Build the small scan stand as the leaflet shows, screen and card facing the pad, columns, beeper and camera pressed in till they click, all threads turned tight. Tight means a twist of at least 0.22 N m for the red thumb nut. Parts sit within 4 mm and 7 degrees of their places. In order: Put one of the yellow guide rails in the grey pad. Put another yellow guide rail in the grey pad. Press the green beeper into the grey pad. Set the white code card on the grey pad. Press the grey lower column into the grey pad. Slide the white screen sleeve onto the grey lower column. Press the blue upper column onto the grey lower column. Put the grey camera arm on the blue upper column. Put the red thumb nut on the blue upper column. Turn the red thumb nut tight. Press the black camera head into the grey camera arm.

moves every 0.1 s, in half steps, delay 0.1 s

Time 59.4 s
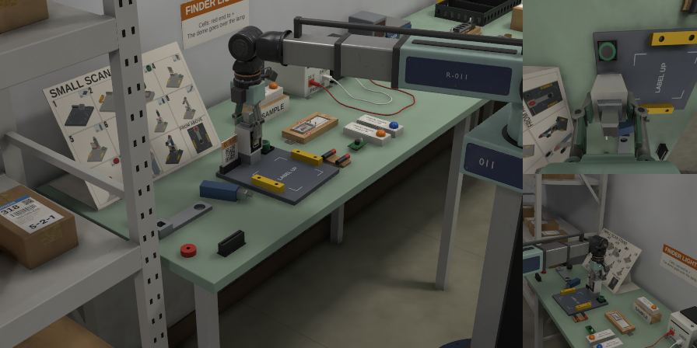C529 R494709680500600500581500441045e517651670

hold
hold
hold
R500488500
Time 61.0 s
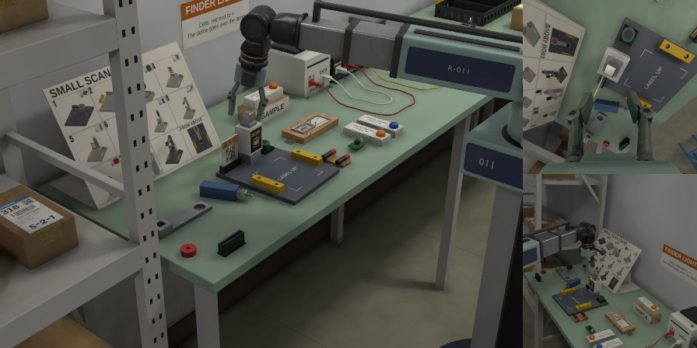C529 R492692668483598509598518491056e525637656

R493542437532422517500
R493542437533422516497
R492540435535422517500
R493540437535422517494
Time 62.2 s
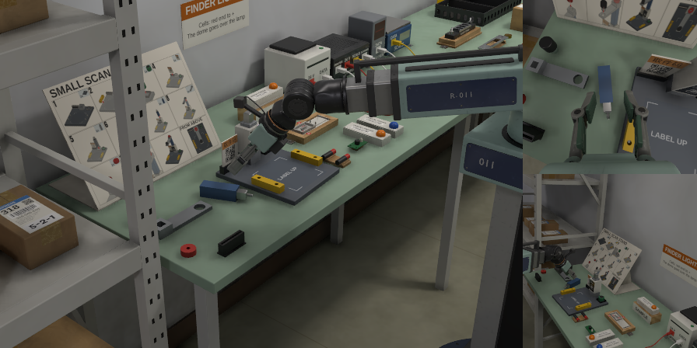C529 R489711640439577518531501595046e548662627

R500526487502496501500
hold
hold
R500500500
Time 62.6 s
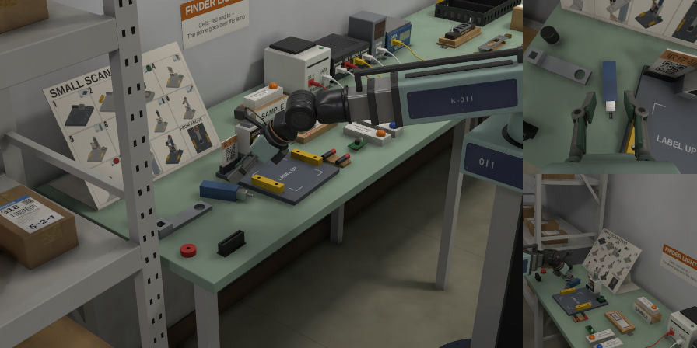C529 R489715638438576518527500596046e549667625

hold
R497502500
R493516502
R488532503
R484548505
R480556507498502499500
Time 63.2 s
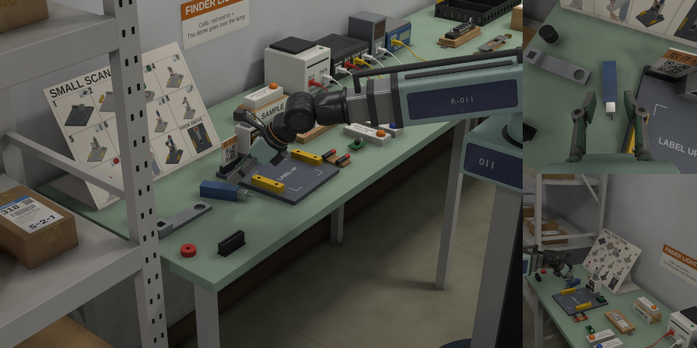C529 R488717638438577518527500596046e548668625

R481554505
R484548505
R490530503500500500500
hold
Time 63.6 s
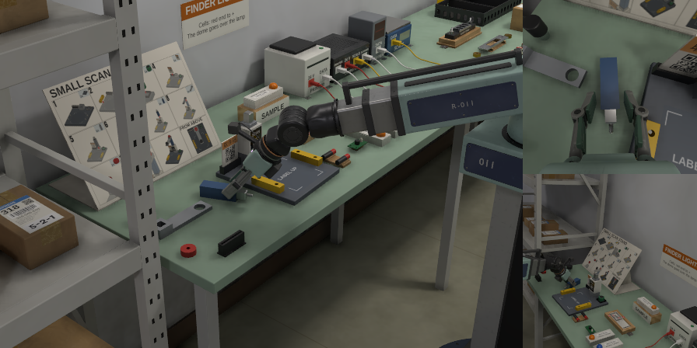C529 R485726639439577518528500596046e544676626

hold
R500500500500500500460
R500500500500500500460
R498502499500500500460
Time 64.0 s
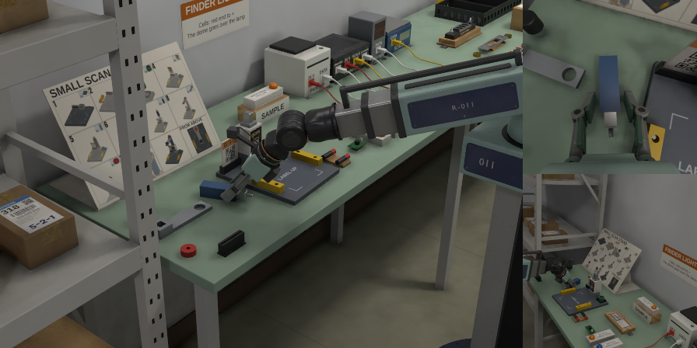C529 R485728639438577518528500596046e543677626

R500502500500500500469
hold
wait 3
R500480500
R499458502
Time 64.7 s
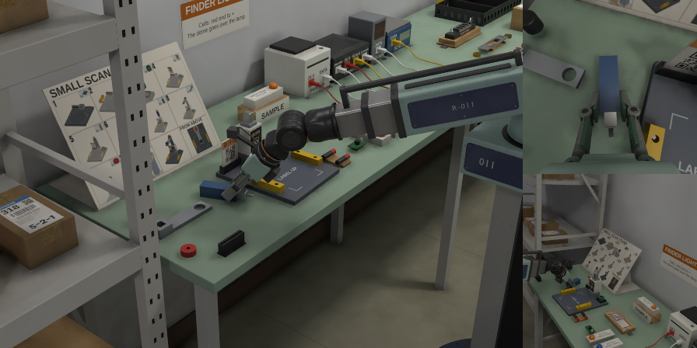C529 R485728639438577518528500596029e543677626

R499434504
R501420508
R502416517
R505418524504498498500
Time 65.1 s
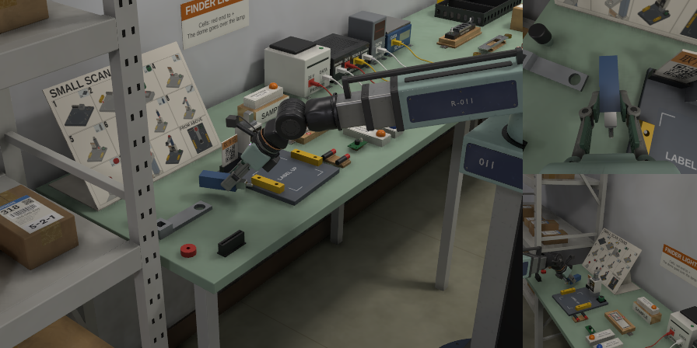C529 R484721639439577518528500596029e544670626

R505430529519492482500
R506440532537482465500
R506444538549474449500
R509442545552470439500
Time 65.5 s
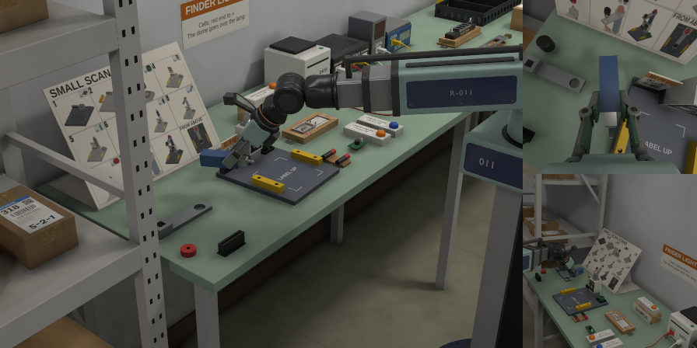C529 R485707644444580522524490597029e542659628

R511436554550468432500
R512430560548466428500
R512426563542466426500
R514426564537466422500
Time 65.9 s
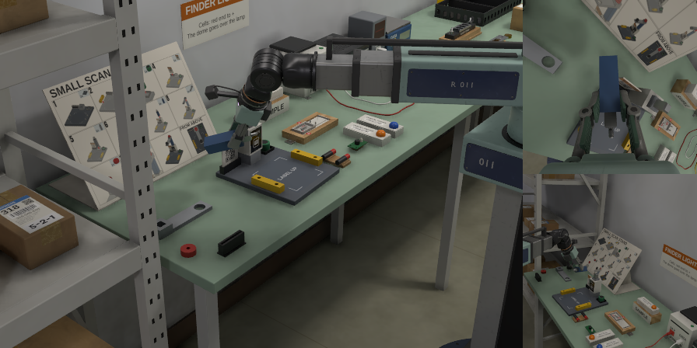C529 R487699651466587536501462592029e529647627

R514426564531466420500
R514426564525466418500
R514424564519466416500
R512426563515468415500
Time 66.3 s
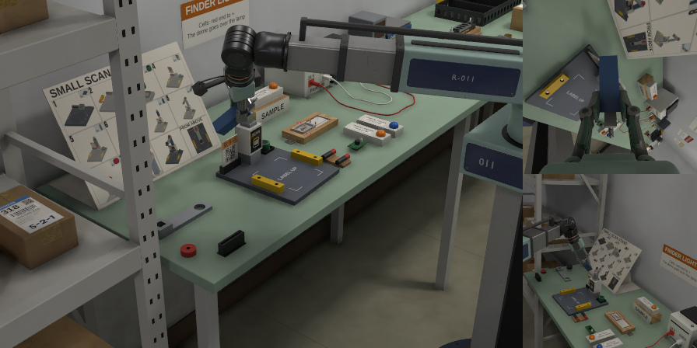C529 R489685663499586552459453578029e514638630

R512430560509470413500
R511440554506474414500
R511458549500478422500
R509478545497484435500
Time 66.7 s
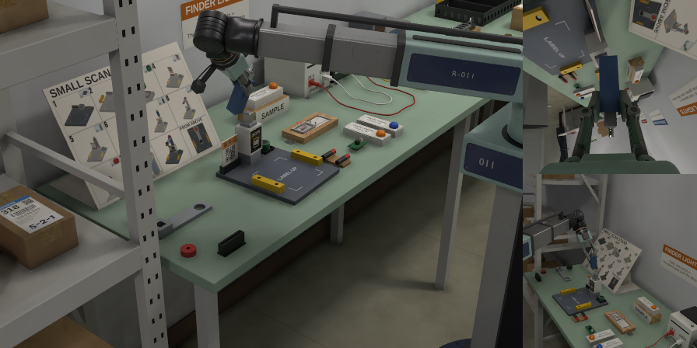C529 R491673673529575559428476565029e500633635

R507508533497490458500
R504530521
R503532510
R500520503
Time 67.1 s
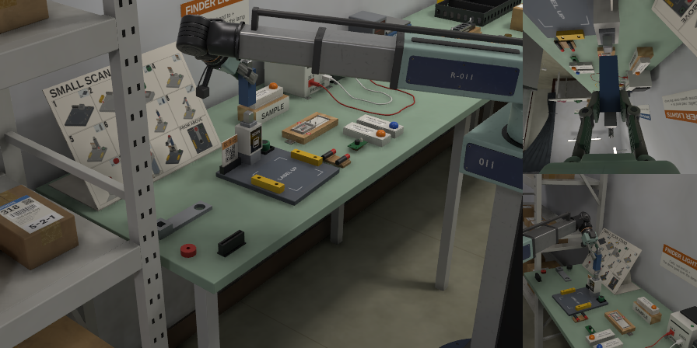C529 R492672679545565561420500560029e491637639

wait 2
R500500500
hold
R500504500
R501510498
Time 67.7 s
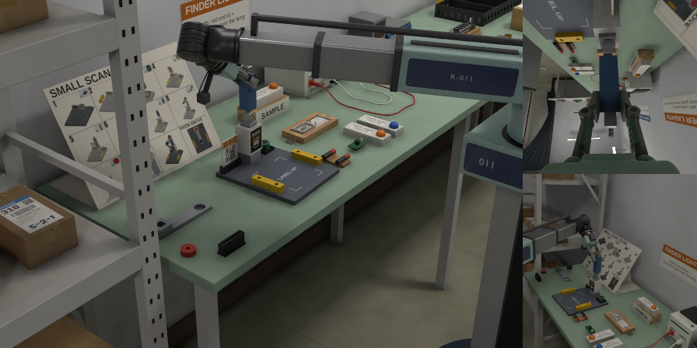C529 R493675679545564562420500559029e491639640

R501516498501500498500
R501520498
R500520500
R500522500
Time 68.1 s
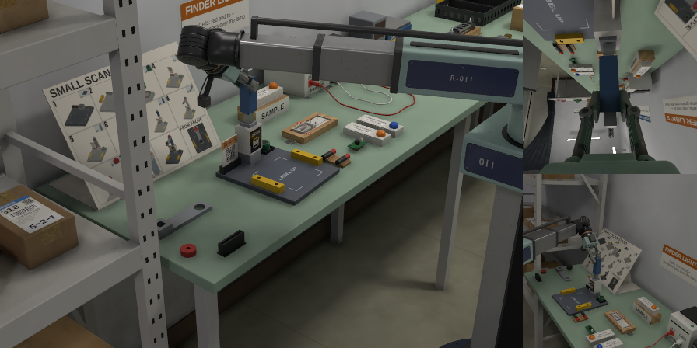C529 R493677679546564562420500559029e491641639

R500526500
R500528500
R500528500
R500526500499500502500
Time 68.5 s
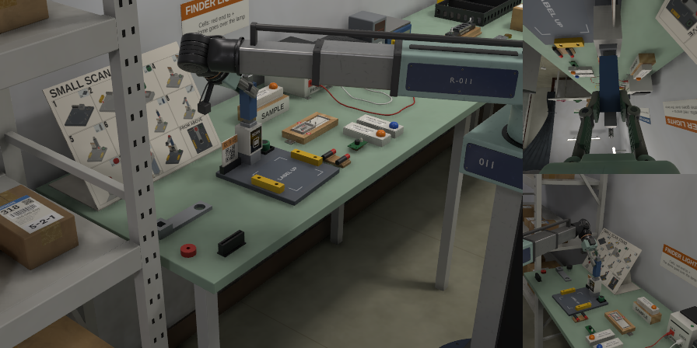C529 R493681679546564562420500559029e491645639

R502524501498500503500
R502526501
R500528503495500504500
R500528503
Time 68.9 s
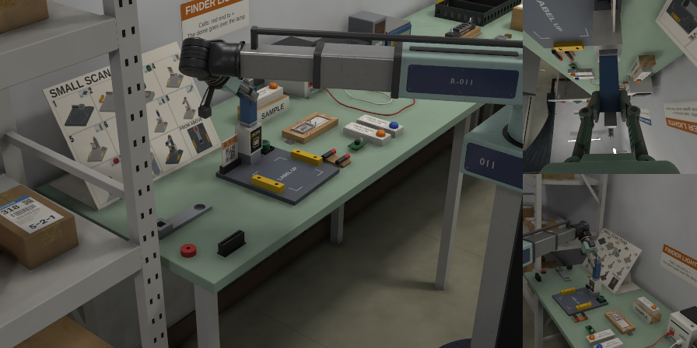C529 R493684679545564562420499559029e492647639

hold
hold
R502518501496500502500
R502510501497500500500
R500504500500500500500
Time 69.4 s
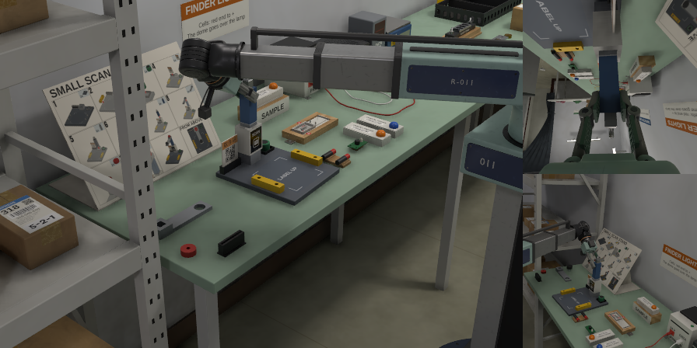C529 R493684679545564562419499559029e491648639

R500500500
R500496500
R500494500501500498500
hold
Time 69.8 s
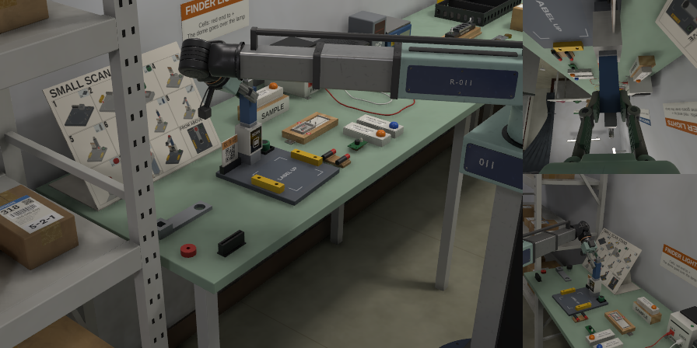C529 R493684679545564562419499559029e492647639

hold
hold
R500494500501500498511
hold
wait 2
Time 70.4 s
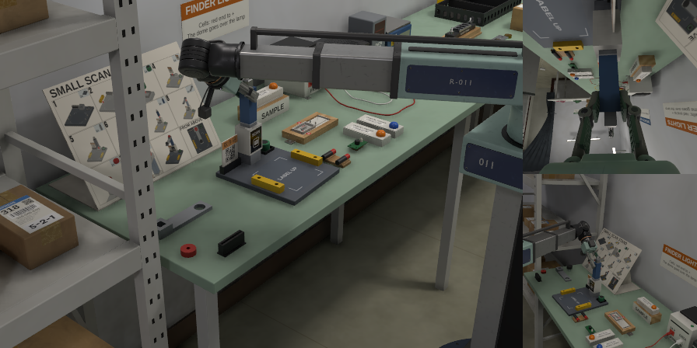C529 R493684679545564562419499559031e492647639

R495494494
R489478484
R479460469
R467446452
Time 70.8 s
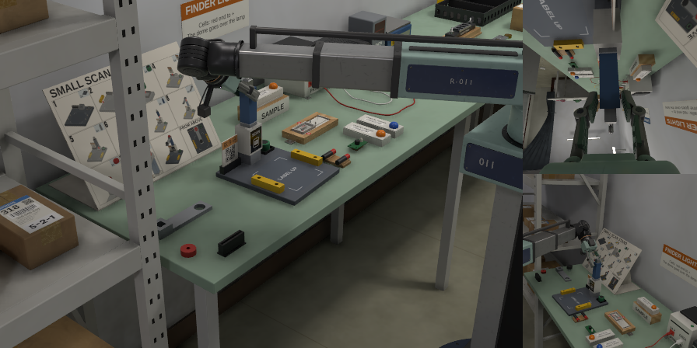C529 R492682678546563563419499559040e491646638

R457456434494500505500
R448488420485502513500
R444524409477502520500
R440550401472502524500
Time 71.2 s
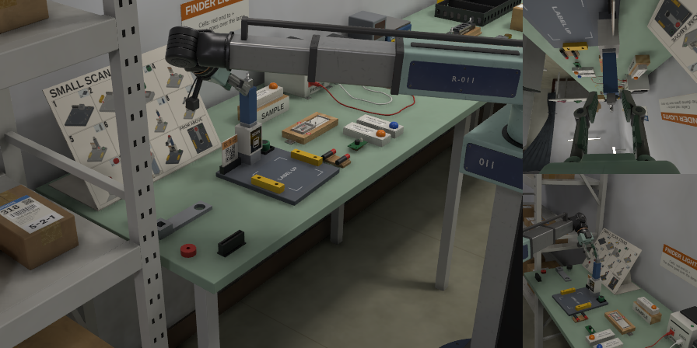C529 R487675670545565562419499559040e486638631

R441562396469502524503
R439566395469502524500
R441566396469502524500
R439566395469502524500
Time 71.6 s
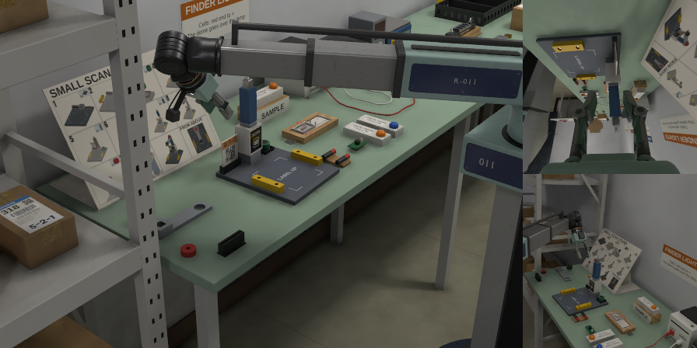C529 R477683654536579550420498560043e481639623

R439566395469502524500
R438566397469502524500
R439566395469502524500
R441566396467502523500
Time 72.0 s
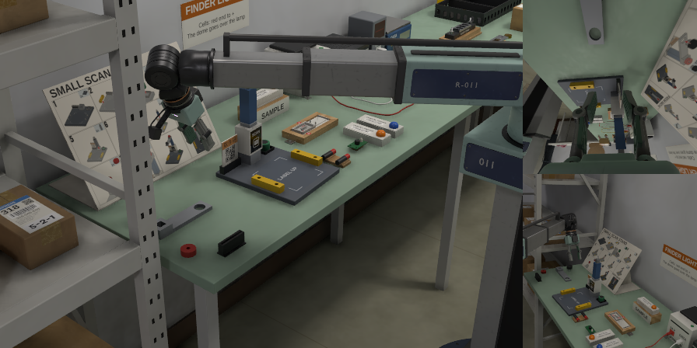C529 R466695635524591533421498562043e478643615

R441566396467502523503
R438566397469502524503
R442564402469502524500
R447560411469502524500
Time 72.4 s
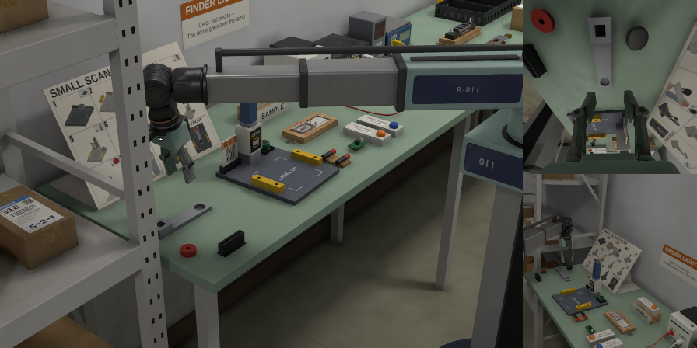C529 R456706617512598516422499563046e474650609

R459554428475502519500
R472552451
R485540471494500505500
R493526487
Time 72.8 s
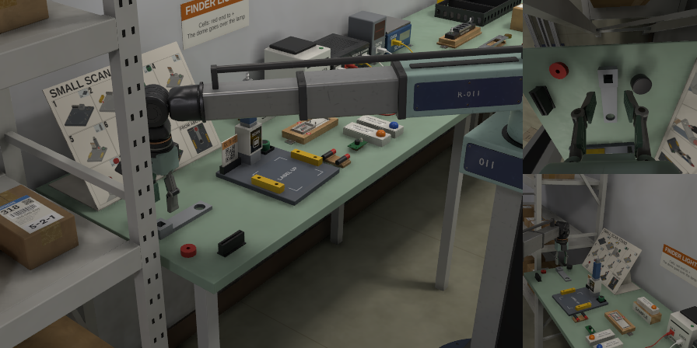C529 R449716604501600502423500564046e473657604

hold
hold
hold
hold
hold
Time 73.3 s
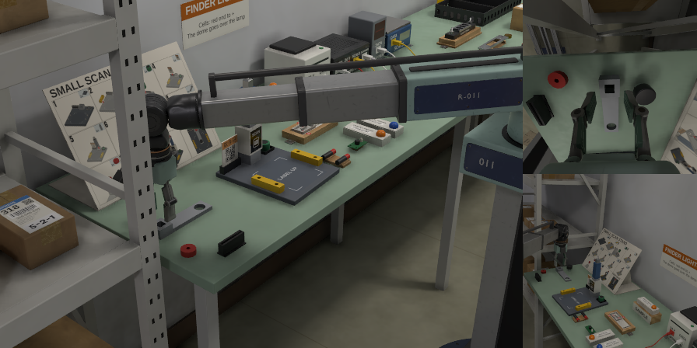C529 R448719602500600501423500564046e473660603

hold
R500498503
hold
hold
R500500500
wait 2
R501512498
R500526497497500500500
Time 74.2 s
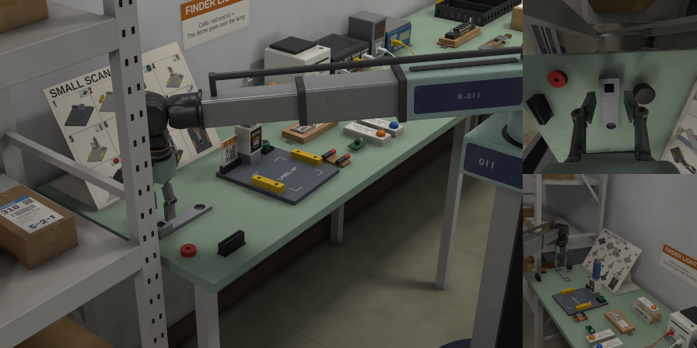C529 R448719603500600501423500564046e473660604

R500542497
R500550497
R501546498
R501538498
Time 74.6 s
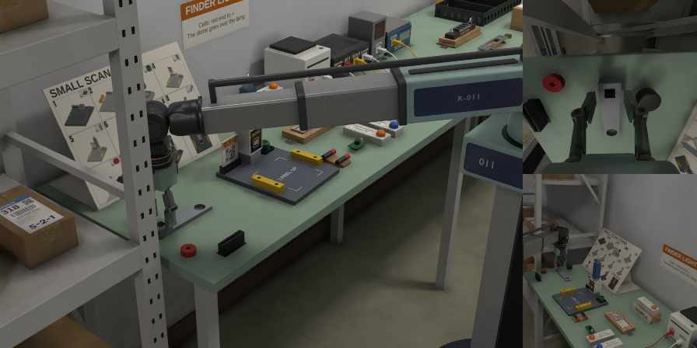C529 R448724602500600499423500564046e473665604

R500524500
hold
hold
R500500500500500500460
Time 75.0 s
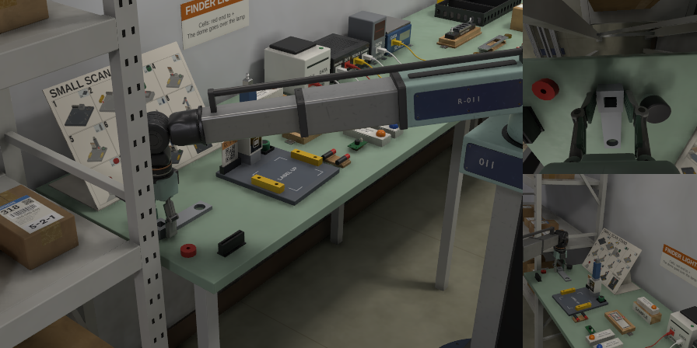C529 R448729602500600499423501564046e473669604

R500500500500500500460
R500500500500500500460
R500500500500500500461
hold
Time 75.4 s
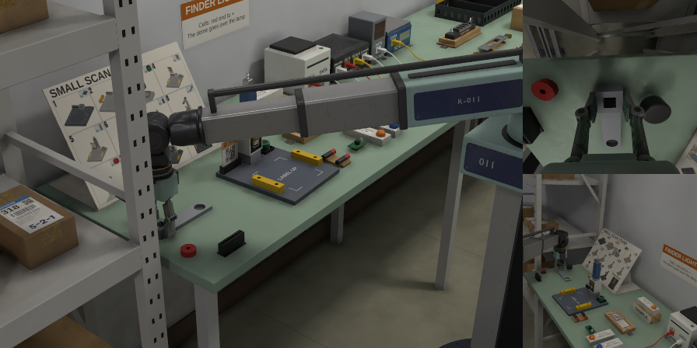C529 R448729602500600499423500564037e473669604

hold
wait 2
R500480500
R500460503
R507438510
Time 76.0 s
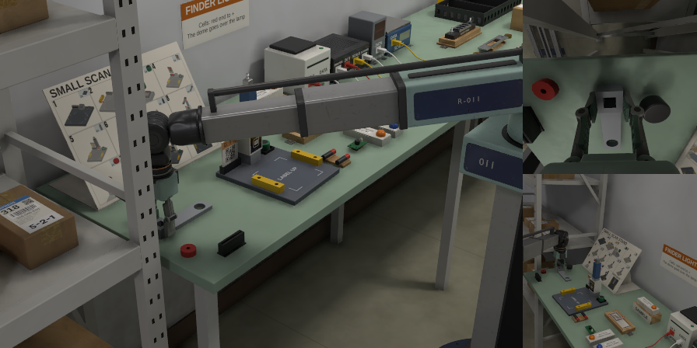C529 R448728602500600499423501564037e473669604

R514426521500504500500
R525426540500518500500
R533428556500536500500
R545426573500548500500
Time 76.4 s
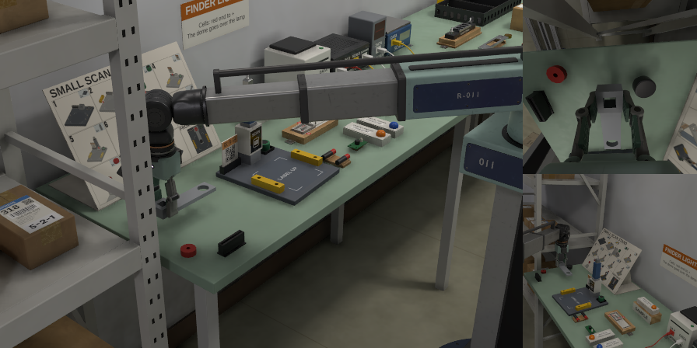C529 R450716606500600499426500567037e475659606

R553424586500554500500
R559420594500554500500
R560420596501554498500
R560420596501554498500
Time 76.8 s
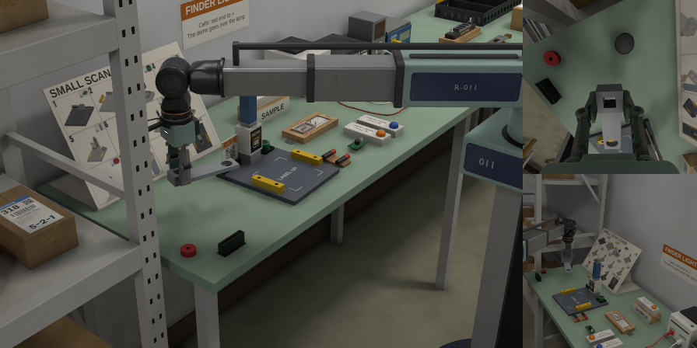C529 R459704620499600499450501586037e483648618

R558420598501554498500
R560420596500554500500
R560420596500554500500
R560420596500554500500
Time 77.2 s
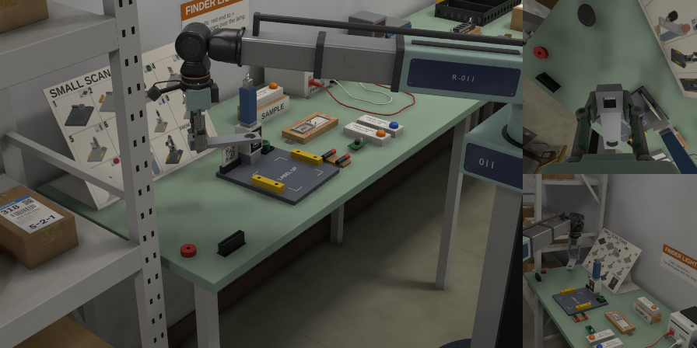C529 R467692634499600499475501597037e492637632

R560420596501554498500
R560420596501554498500
R560420596501554498500
R558420598500554500500
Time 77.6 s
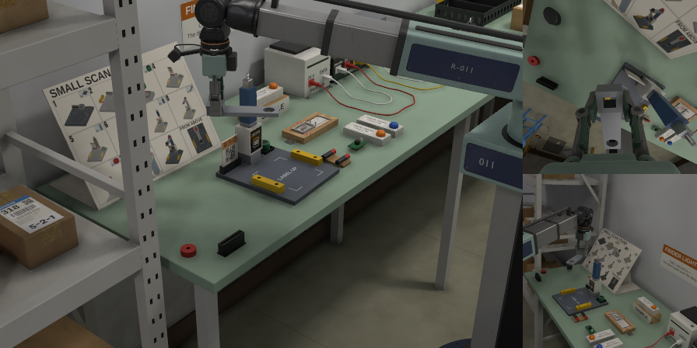C529 R478677653499600500510501600037e502625645

R560420596500554500500
R556422594498554499500
R554428590500554500500
R549452581498548499500
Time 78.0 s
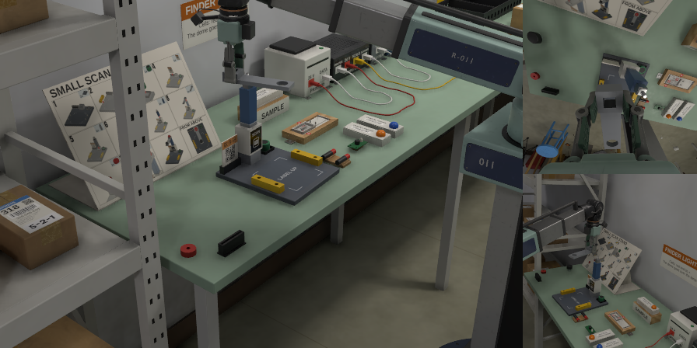C529 R488664668499600499540501592037e511614659

R543478569500540500500
R530512546
R515534527501512498500
R505534509
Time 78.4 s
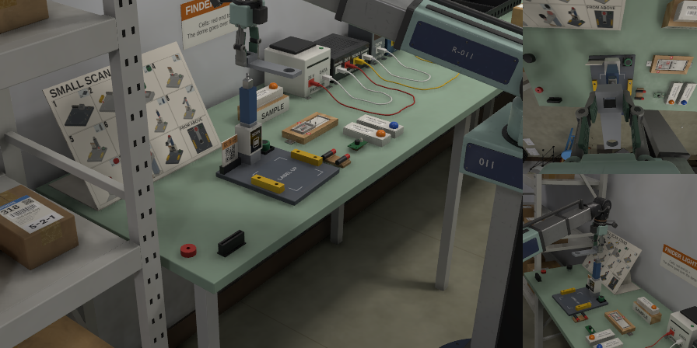C529 R494660679499600499558502581037e517609670

hold
hold
R500500500
hold
hold
